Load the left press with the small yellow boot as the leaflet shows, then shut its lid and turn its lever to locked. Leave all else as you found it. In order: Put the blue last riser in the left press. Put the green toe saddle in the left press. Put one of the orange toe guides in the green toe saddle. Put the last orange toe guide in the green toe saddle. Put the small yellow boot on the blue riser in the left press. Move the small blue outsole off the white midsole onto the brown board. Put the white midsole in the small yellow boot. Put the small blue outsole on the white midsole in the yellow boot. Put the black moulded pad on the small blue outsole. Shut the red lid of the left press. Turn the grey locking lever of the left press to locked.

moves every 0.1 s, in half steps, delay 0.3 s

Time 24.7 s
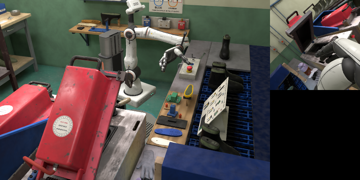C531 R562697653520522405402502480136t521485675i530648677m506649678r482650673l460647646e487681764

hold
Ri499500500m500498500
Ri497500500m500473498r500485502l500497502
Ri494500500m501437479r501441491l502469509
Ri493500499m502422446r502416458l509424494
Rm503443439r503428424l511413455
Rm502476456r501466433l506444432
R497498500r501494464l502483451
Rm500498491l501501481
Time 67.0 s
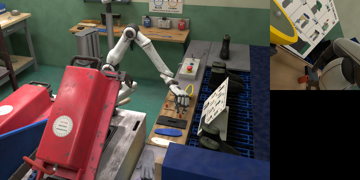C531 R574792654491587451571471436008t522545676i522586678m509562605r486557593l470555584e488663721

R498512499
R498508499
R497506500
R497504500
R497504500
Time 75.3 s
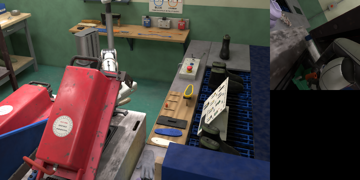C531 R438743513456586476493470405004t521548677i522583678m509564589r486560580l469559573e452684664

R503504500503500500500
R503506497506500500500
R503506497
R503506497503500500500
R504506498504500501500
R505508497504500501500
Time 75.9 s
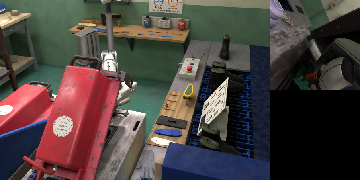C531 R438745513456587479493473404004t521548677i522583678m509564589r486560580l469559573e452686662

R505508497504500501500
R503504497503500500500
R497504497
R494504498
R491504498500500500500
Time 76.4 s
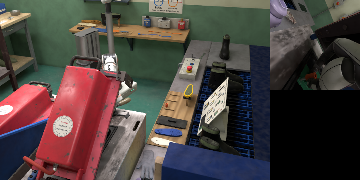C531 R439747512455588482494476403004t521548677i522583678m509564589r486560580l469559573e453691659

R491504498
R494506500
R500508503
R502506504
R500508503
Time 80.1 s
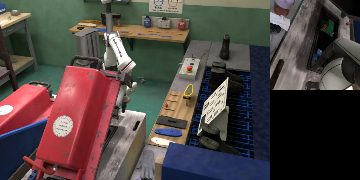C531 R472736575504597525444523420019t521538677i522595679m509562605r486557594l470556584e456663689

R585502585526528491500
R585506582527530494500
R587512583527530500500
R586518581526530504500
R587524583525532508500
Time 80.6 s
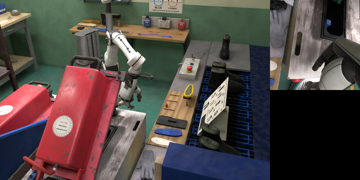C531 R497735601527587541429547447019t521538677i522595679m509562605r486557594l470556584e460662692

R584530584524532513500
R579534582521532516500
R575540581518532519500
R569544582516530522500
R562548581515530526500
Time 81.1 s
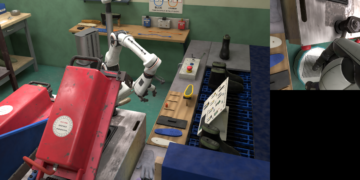C531 R520740624536580548415550481019t521538677i522595679m509562605r486557594l470556584e469664692

R554548579512530526500
R548552576510528528500
R543552575509528526500
R539556574508528528500
R533556574508528528500
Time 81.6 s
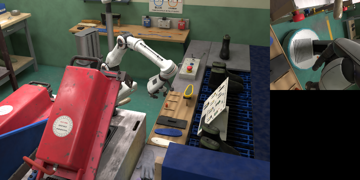C531 R537752645532583547405529513019t521538677i522595679m509562605r486557594l470556584e480669692

R530556572508528528500
R526556571508528528500
R523558571509528526500
R520558568510528525500
R519554564512528523500
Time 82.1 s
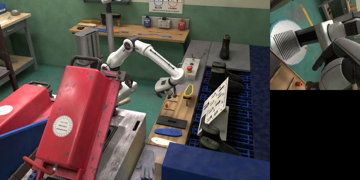C531 R546767665520588544408502539019t521538677i522595679m509562605r486557594l470556584e490676692

R516546554511526520500
R514536544508520515500
R508524531506514508500
R505514518505508504500
R502506507504504501500
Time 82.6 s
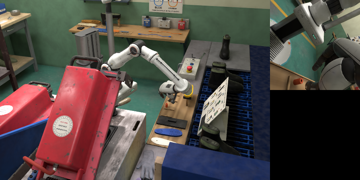C531 R550782682509588547423476560019t521538677i522595679m509562605r486557594l470556584e499684691

R500502503
hold
hold
hold
hold
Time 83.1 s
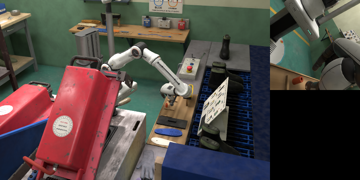C531 R552786687507587549429470564019t521538677i522595679m509562605r486557594l470556584e501686691

hold
R496500499
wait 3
R497504500t500502499i500497499
R497512500t500506499i500494499m500500499r500500499l500500499
R494524500498500499500t500503500i500496500m500500501r499500500l500500501
R494534500t500501500i500499500m500501500
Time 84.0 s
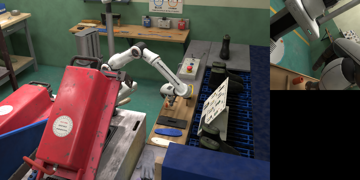C531 R551786687508587549429470564019t521538677i522595679m509562605r486557594l470556584e501686690

R494538500500502497500t500504499i500495499m500500498r500500498l500500499
R497538500t499500500i500498500m500501500r501500500l501500500
R497528500t500503499i500495499m500500499r500500499l501500499
R497516500t501506499i501494498m500500496r500500496l501501496
R498506499t500500501i499502500m500500501r500500501l500500501
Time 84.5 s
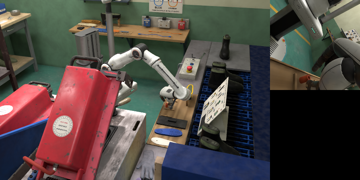C531 R551793687509587549429471564013t522542676i522591678m509562605r486557594l470556584e502689689

Rt500498501i499504501
Rt500496501i499506502r500500503l500500503
Rt500495501i500502501l500500501
Rt500500501i500498500
Rt500503501i500494500
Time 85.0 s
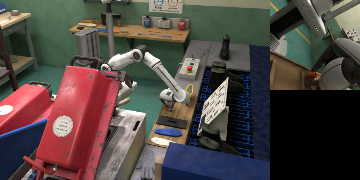C531 R551798687509587549429471564007t522547676i522587677m509562603r486557592l470556583e503691688

Ri500494500
Rt500505500i500494500
Rt500502500i500498500
Rt501504499i501495499m500500499r500500499l500500499
Rt501507498i501491497m500500496r500500496l501500496
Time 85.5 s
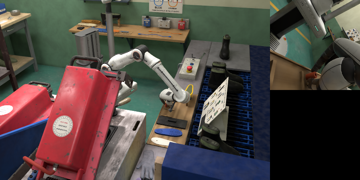C531 R551798687510587549429472565006t521547677i522586679m509562605r486557594l470556585e503691688

Ri501492497m500499495
Rt501504499i501496499m500500495r500500496l501501496
Rm500500495r500500496l500501496
Rm500500496
Rm500500497r499501497
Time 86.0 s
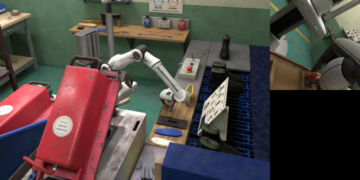C531 R551798687509587549429472564003t521548677i522584678m509562602r486557591l470556581e503691688

R499498502
R499494502
R497488500
R497480500
R499472502
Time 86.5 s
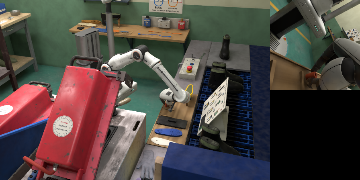C531 R551798687509587549429472564004t521548677i523585679m509562596r486557586l469557578e503691688

R499470502
R499470502
R497476500
R497486500
Rr500501499
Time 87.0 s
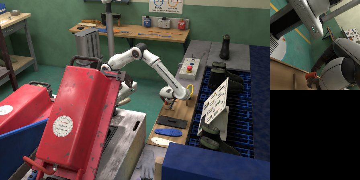C531 R551792687510587548429472565004t521548677i523584679m509562596r486557586l469557578e502688690

hold
hold
R495494496501496498500r500501500
R491490489501494496500
R482484479501490493500i500496498
R475478471501484487500
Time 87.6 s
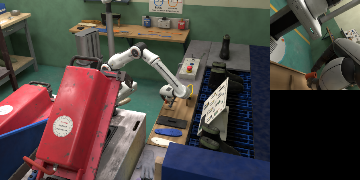C531 R551789687509587549429472564004t521548677i523584679m509562596r486558585l469557577e501686690

R469472460502478483500
R463466452501472480500t501506498i501495499m500500499r500501499l501500499
R458462445500470479500t501507498m500500498r500501498l500501498
R459460443499468480500i501494499m500500496r500501497l500501497
R459460440500466482500t501508498i501492498m500500496r499501496
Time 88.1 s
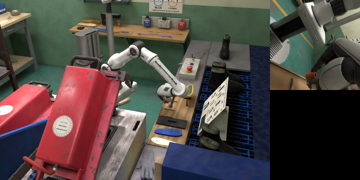C531 R546784680512585551419478555004t521548677i522584678m509562596r486559585l469557578e498684689

R459458440499466483500t501509497i501491497m500501496l500501497
R459458438496466483500m500501497r499501497
R459458438496464483500r500501498
R456456435496464486500i501493498m500500498
R456456432494464489500
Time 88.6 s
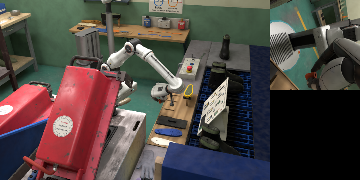C531 R535774664513582556404496528003t522549677i523584678m509563592r486560581l469558574e490678689

R454454431492464491500
R453454430492462491500
R450452427492462493500
R448450426493462496500
R445450423490462499500
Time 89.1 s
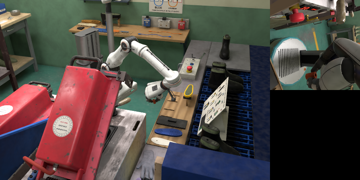C531 R525763648508582556400510499004t522549676i523584678m510564589r486561580l469559573e484674689

R442450423489462501500
R442450423490462502500
R439452423490464505500
R439452423489466506500
R439454423489468509500
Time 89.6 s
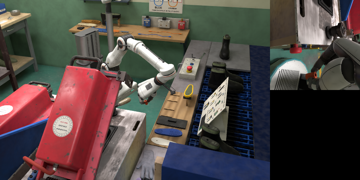C531 R509749625491586551409514461004t522549676i523584678m510564589r486561580l469559573e479670689

R437456424488468511500
R435460422488468511500
R435462425489468512500
R434466424489470512500
R432470422488472511500
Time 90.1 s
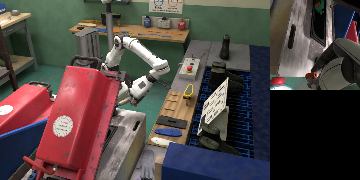C531 R492738603472588539425505434004t522549676i523584678m510564589r486561580l469559573e473668689

R428476421488472511500
R428484424488472511500
R427490423489474509500
R424500426489478506500
R421508426489480504500
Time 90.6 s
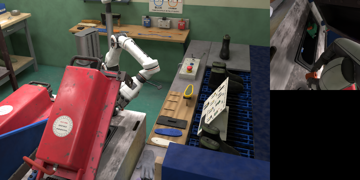C531 R473730581455586523445494416004t522549676i523584678m510564589r486561580l469559573e468666688

R421516426489482501500
R423522427487486499500
R423526427489490498500
R424526426487494497500
R427526423487498497500t500508498i501492498
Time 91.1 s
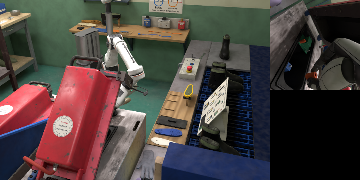C531 R452731559447585508463486408004t522549676i523584678m510564589r486561580l469559573e461667684

R429526420487502497500
R436524415486504498500
R443522419486506498500
R455520429487506499500
R463516442487504499500
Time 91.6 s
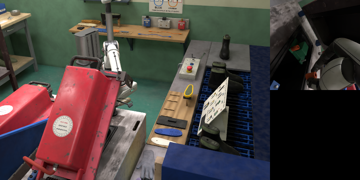C531 R435738540449586501466480408004t522549676i522584678m510564589r486561580l469559573e454676672

R477510459489502501500
R486504477492502501500
R496502489
R500498497t500508498i501493498
Rt500505499i501496499m500500501
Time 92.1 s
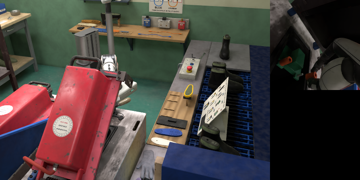C531 R421744520451587496460473413004t521548676i522584678m510564589r486561580l469559573e451692658

Rt499504499i500497499m500499504r500499502l501499502
R500498503499500502500t500504499m499499505r500499504l501499503
Rm499499505r500499504l501499504
R499498502500500500500
R500500500503500500500
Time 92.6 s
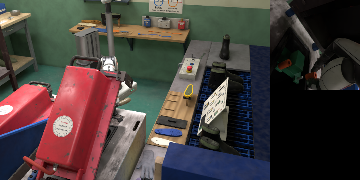C531 R421744518451587494460471413004t521548677i523584678m510563590r486560580l469559573e451694657

R500504497506502500500
R500506494507502498500
R498508496507502498500m500500501r500499501
R500508497507502498500
R500506497506502500500
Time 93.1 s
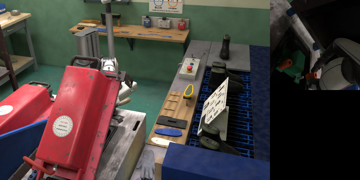C531 R421745518450587496459472413004t521548677i522584678m509562595r486559584l469558577e452697655

R498506499506502500500
R496506502
R493508502
R490502502
R490504502
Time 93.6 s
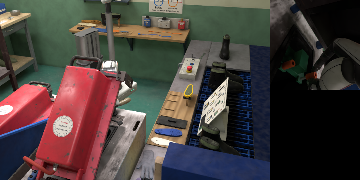C531 R421747516451587502457479412004t521548677i522584678m509562595r486558585l469558577e452713648

R495506503
R499506504
R500508503
R502508501
R500508503
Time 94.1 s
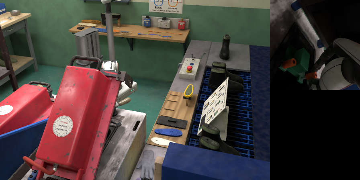C531 R419750516451587503457479412004t521548676i522584678m509562595r486558585l469558577e451714648

R500508503
R500508503
R500508503
hold
hold
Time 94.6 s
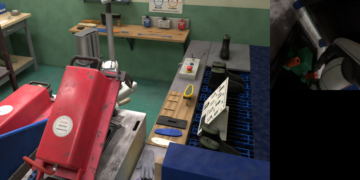C531 R419752516451587503457479412004t521548676i522584678m509562595r486558585l469558577e451712649

hold
hold
hold
R500496506
hold
hold
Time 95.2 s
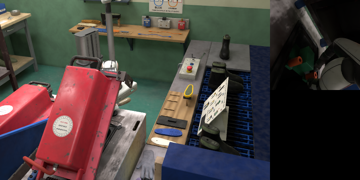C531 R420754516451587503457479412004t521548677i522584678m509562595r486558585l469558577e451711649

hold
R500496503t501503499i501497499
R500494503t500501500i500499500
R499494504t500499500i500501500
Rt500499500
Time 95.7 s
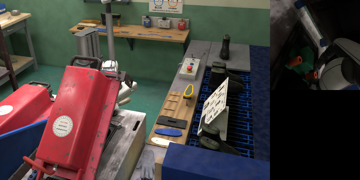C531 R420754516451587503457479412004t521548676i522584678m509562595r486558585l469558577e451710649

R499490504t500498500i500502500
R499482504t500497500i499503500
R501468511497500500500t500494500i499506500m500500501r500500501l500500501
R506460521494500500500t500490500i499511500m500499504r500500503l501498503
R509456529490500502500t500486500i499515500m500498505r500501505l501498505
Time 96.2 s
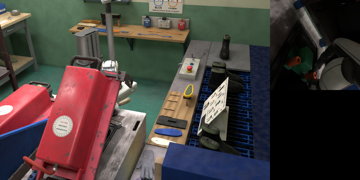C531 R420752517451587503457479412006t521546677i523586678m509562596r486558585l469558577e451710649

R511464533489500501500t500487500i499513500m500498505l501499505
R511476530492500501500m500500503r500500503l500500502
R506484521494500500500i500503500m500500503r500499502l500500503
R502492513497500500500m500501503r500499502
Rr500499502
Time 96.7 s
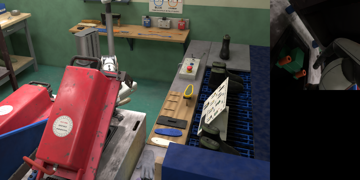C531 R421744521451587497457473414028t521532677i521601678m509560601r486559590l470556582e452693658

Rm500501502r500499502
hold
Rt500499500i500501500
R505496507502498501500t500493500i500507500
R515494513503496503500t500488500i500512500
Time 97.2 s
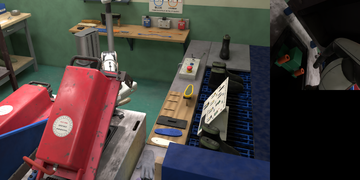C531 R422742524450587495458470414034t521528677i521605678m509561605r486557593l469556585e452687662

R531490525503492505500t501486500i500514500
R545486539505488507500
R563482555506484508500
R575480566509482508500t500498500
R583480569509484508500
R589484572510484506500
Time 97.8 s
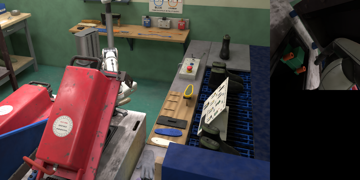C531 R428741529447585494464471411055t521514677i521619678m509561605r486557594l469556585e454681667

R589488572510484506500
R589492572509486505500
R590496570509486502500
R591498572510486504500
R590502573510486504500
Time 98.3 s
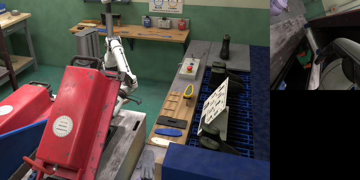C531 R448737545442581490480475405057t521512677i521620678m509561605r486557594l469556585e459667683

R587504573509488502500
R586506575509488502500
R586508575510486504500
R585510576510484504500
R583512575509484502500
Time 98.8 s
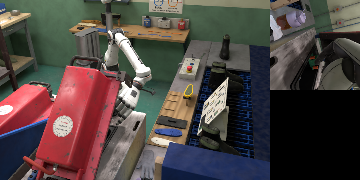C531 R474736566440579487497481402057t521512677i521620678m509561605r486557594l469556585e463661696

R583514578509486502500
R581514581509486502500
R579514582509484502500
R578514581509482502500
R577518583509482505500
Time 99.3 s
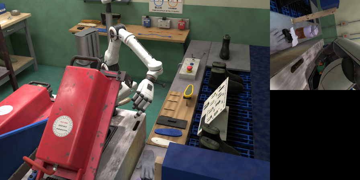C531 R497740586439577482512487402057t521512677i521620678m509561605r486557594l469556585e466657706

R577518585509482505500
R575518584507482504500
R574518586506480502500
R574518586506480502500
R573518587507480504500
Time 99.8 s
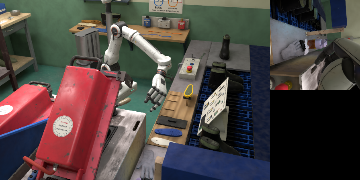C531 R518744609439575476529493405057t521512677i521620678m509561605r486557594l469556585e468656714

R571518589507480504500
R570520590506480502500
R570520590504478501500
R570520587504478501500
R568520589504478501500
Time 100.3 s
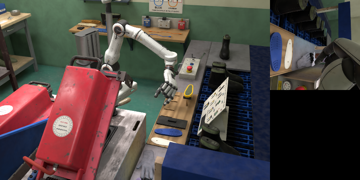C531 R538749632441574467548499412057t521512677i521620678m509561605r486557594l469556585e470656720

R568520589504476501500
R568518589504476501500
R567518588506478500500
R566518589504478498500
R564518591503476497500
